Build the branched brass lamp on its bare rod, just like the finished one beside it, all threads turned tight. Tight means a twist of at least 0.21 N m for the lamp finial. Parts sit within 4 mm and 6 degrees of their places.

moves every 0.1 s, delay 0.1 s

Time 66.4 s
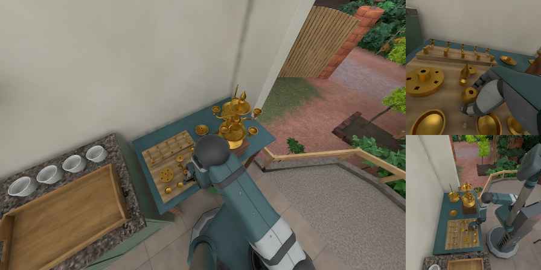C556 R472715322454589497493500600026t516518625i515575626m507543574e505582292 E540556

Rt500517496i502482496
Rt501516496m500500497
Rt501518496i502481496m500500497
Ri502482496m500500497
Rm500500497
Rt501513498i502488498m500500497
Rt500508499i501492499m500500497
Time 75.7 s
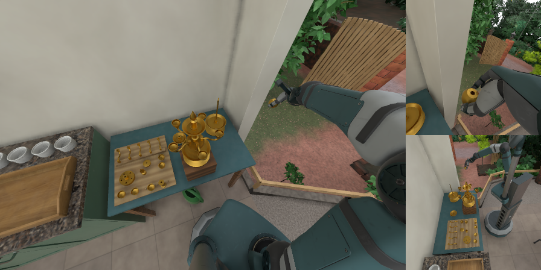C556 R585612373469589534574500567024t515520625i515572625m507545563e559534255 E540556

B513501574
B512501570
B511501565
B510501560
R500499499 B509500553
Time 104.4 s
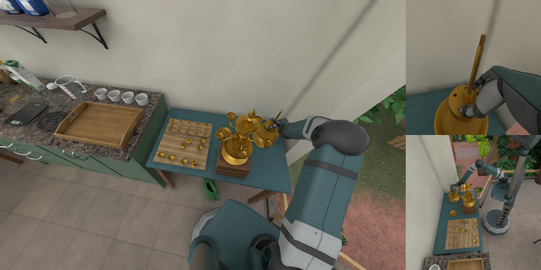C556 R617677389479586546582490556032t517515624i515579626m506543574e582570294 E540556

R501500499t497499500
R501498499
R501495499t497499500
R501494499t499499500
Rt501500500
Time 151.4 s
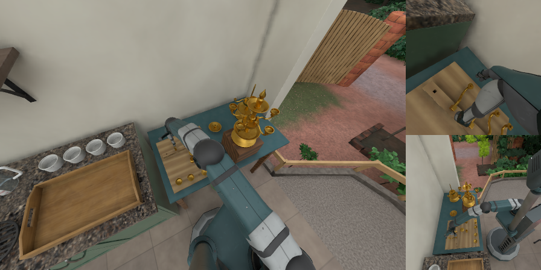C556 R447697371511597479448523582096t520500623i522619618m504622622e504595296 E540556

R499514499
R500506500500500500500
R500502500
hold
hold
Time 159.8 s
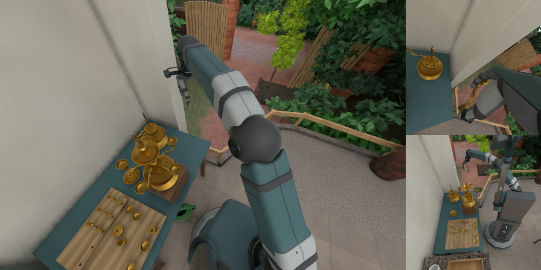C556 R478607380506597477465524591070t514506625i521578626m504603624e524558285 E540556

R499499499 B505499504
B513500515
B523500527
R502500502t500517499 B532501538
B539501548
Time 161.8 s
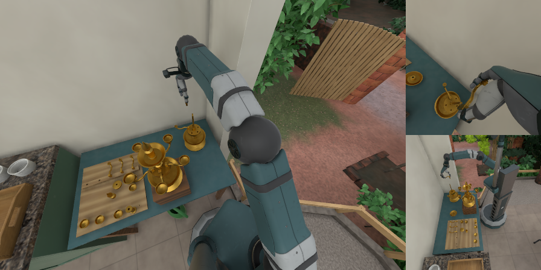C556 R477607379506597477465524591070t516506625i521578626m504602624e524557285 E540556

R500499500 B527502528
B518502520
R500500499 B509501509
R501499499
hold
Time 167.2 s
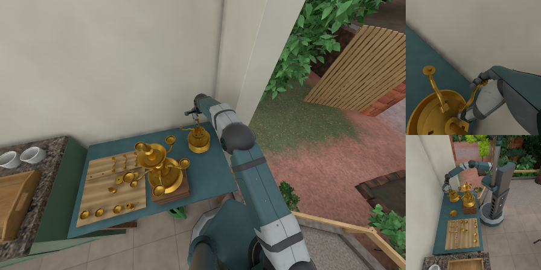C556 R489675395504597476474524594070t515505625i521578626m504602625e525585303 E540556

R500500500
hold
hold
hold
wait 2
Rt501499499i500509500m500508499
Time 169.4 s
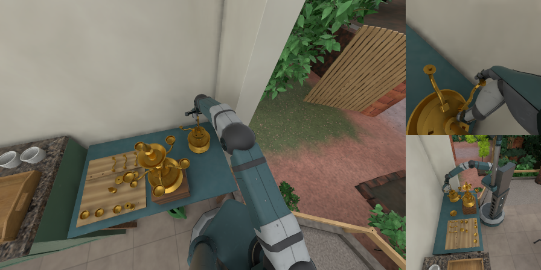C556 R489675395504597476474524594096t515501624i522613620m504621622e525585303 E540556

R506496512t500502500
R508501517500502500500t501502501
R509505519500502500500
R505510515t501502500
R500513508
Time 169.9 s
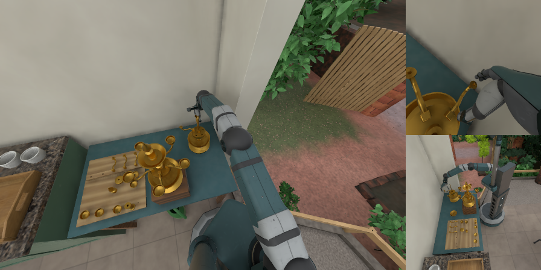C556 R492675403503597476476524594096t515503624i522614620m504621622e526594306 E540556

R492511503
R486506500500498500500
R480502496500497500500
R476500493500496500500t501499501
R475500488500496500500t502499501
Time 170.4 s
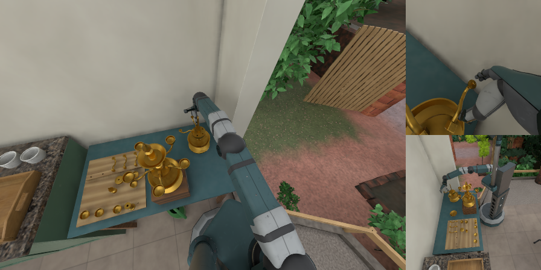C556 R484679402504597476473524593096t514504624i522614620m504621622e522605307 E540556

R478500485500496500500t503499501
R484499485501497500500t503501500
R490499486500498500500
R494499489500499500500t500499499
R496500493t498497499
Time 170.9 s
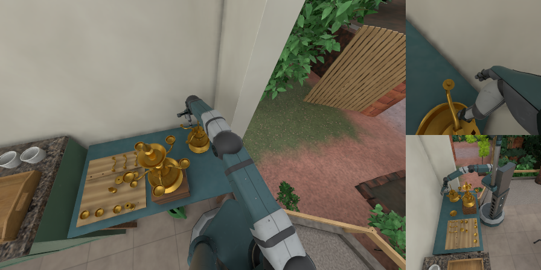C556 R476679396506597476468524592096t516505625i522614620m504621622e519597305 E540556

R498500496
Rt498500500
Rt498502500
R500499500500500500500
Rt501500500
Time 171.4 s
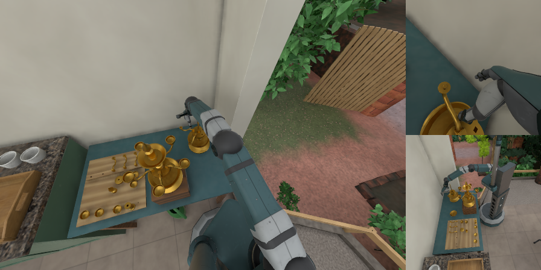C556 R476679395505597476468524591096t514505624i522614620m504621622e518594304 E540556

hold
hold
R501495501
R501489503
R501479505
R500469505
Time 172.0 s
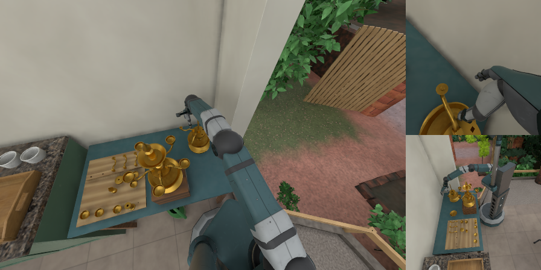C556 R476676395505597476468524591096t515505624i522614620m504621622e519594304 E540556

R497458499500499500500
R494450493500497499500
R493445487501495499500
R492444485501494499500
R491444483500494499500
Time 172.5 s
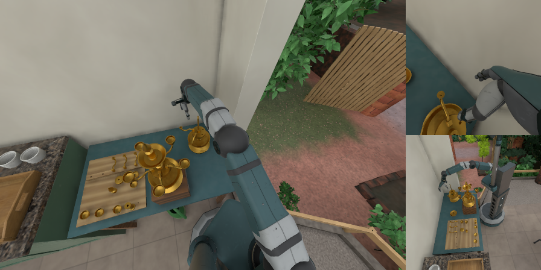C556 R473651393508597478463523590096t515505624i522614620m504621622e519583300 E540556

R490445482500494499500
R490446483500494499500
R492448484500495499500
R493456486500496499500
R494466488500496499500
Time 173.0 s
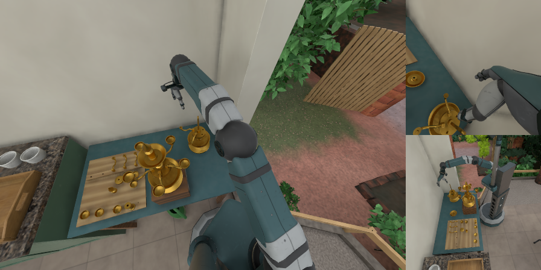C556 R469622384512597480454523586096t515505624i522614620m504621622e518569293 E540556

R495477492
R497486496500499500500
R499494498500499500500
hold
hold
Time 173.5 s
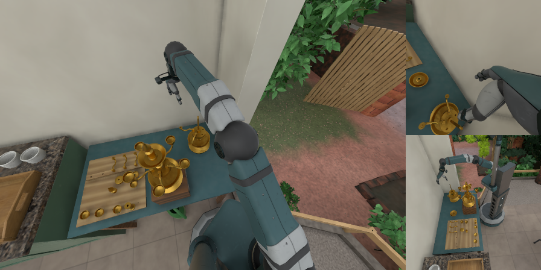C556 R467612381513597481451523584096t515505624i522614620m504621622e518567290 E540556

hold
B498500498
B492500491
B484500480
R500499499 B475501469
B466501459
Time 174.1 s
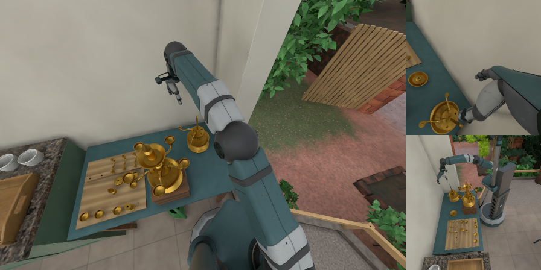C556 R467613381513597481451523584096t515505624i522614620m504621622e518567290 E540556

R501499499 B459502451
B453502443
R501500500 B447503437
B442504431
B438504426
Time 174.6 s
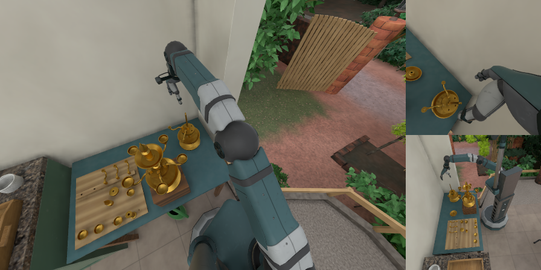C556 R467613381513597481452523584096t515505624i522614620m504621622e518567288 E540556

R501499500 B436504424
B435505422
B435505420
B436505423
B438505427
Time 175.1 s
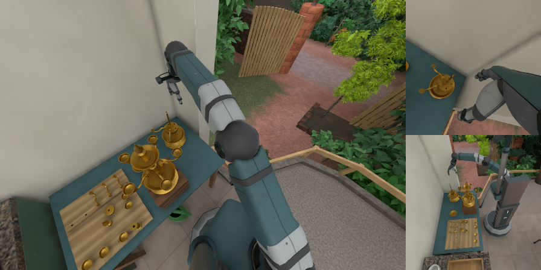C556 R467612381513597481452523584096t515505624i522614620m504621622e518567289 E540556

B441504431
B446504437
B452503443
R500501501 B459503450
B466502459
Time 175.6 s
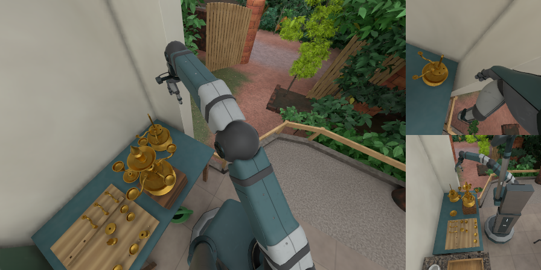C556 R468612381514597481452523584096t515505624i522614620m504621622e518566291 E540556

B473502470
B482501480
R500500500 B491501490
R500500501 B496501499
B495501510
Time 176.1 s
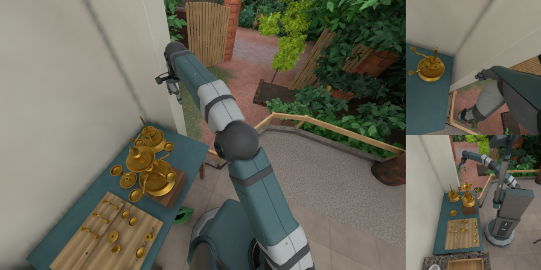C556 R467612381513597481452523584096t515505624i522614620m504621622e518567290 E540556

B490501525
R498499497 B484500540
R497499497 B478500554
B474499565
B472499575
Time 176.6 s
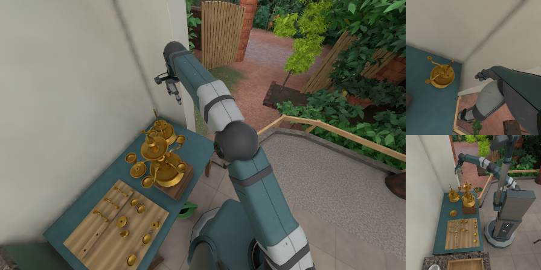C556 R466612381513597481451523584096t515505624i522614620m504621622e515567288 E540556

R499500499 B470498580
B469498582
B469498581
R501499499 B471498577
B474498570
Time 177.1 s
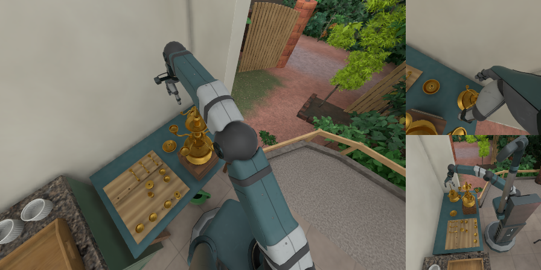C556 R466612381513597481451523584096t515505624i522614620m504621622e515567289 E540556

B478498560
B482499547
R502500501 B487499533
B492499518
R502500501
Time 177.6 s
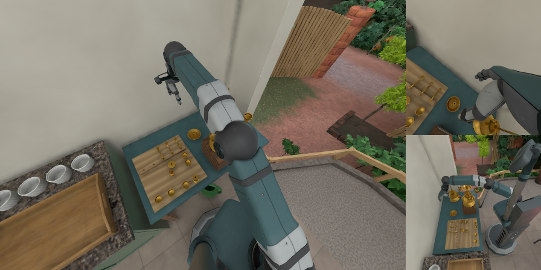C556 R467612381514597481451523584096t515505624i522614620m504621622e518567291 E540556

R502500501
hold
hold
hold
hold
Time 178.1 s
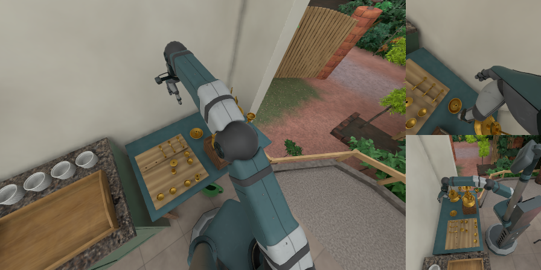C556 R467612381513597481451523584096t515505624i522614620m504621622e518567290 E540556

hold
R499504499i500502499 B500500500
R497510498
R494520496500499500500
R492529494500498500500
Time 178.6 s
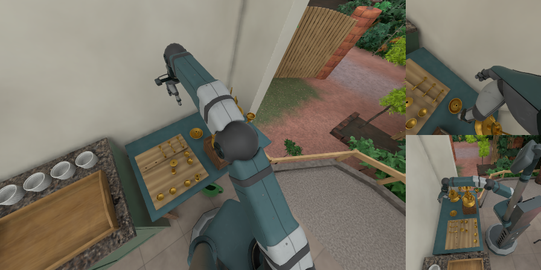C556 R466616381513597481451523584096t515505624i522616619m504621622e517566290 E540556

R489540492500498500500i500501500
R486548490500498500500
R485552489500497500500i500501500
R484554489500497500500i500502499
R484554489500497500500
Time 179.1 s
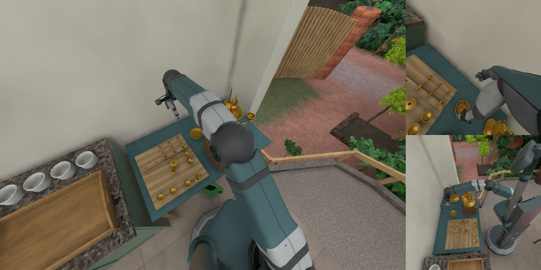C556 R460637376514597481448524582096t515504624i522617619m504621622e515567289 E540556

R485555489500497500500
R484555489501497501500
R485554490501498501500
R485554489500498500500
R485554490500497500500
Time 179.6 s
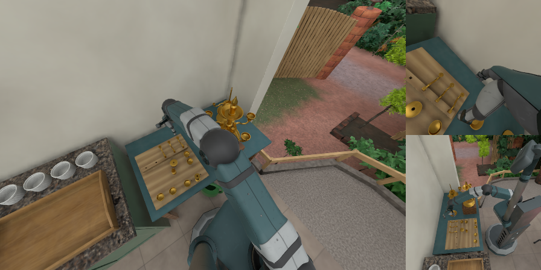C556 R451670370515597482443523579096t515504624i522619618m504621622e507579292 E540556

R486554491
R488551491501498501500
R491544493
R495534496500499500500
R498524498
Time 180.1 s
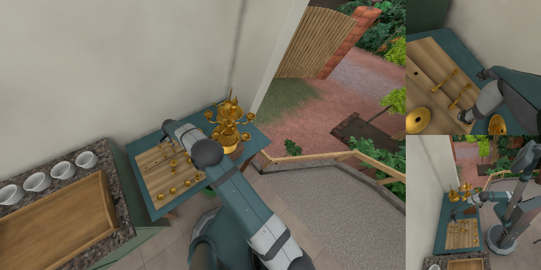C556 R445695366515597483440523577096t515504624i522619618m504621622e502592294 E540556

R499514500
R500506500
hold
hold
hold
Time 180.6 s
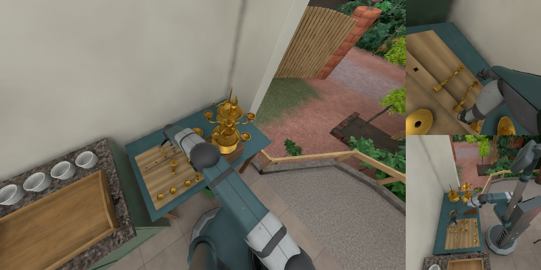C556 R444703366516597483440523576096t515504624i522619618m504621622e501598295 E540556

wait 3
R500504499
R501509498
R501514498
R501517498
R502516497
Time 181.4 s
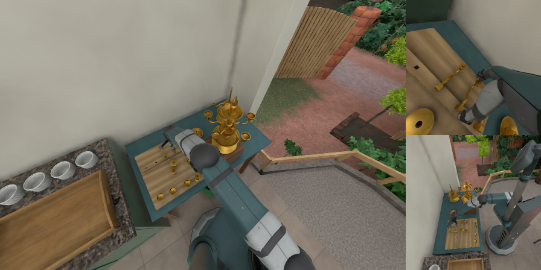C556 R444707365516597482440524576096t515504624i522619618m504621622e500602295 E540556

R501511498
R501506499
hold
hold
hold
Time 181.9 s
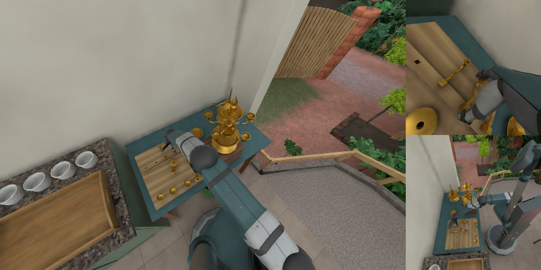C556 R445711364516597482440524576096t515504624i522619618m504621622e500604295 E540556

Rt500504500i499470507m500473503
hold
Rt500504501i499475505m500485502
Rt500501500i500497501m500498501
Rt500510501i500500501m500496502
Rt501518499i500497500m500492501
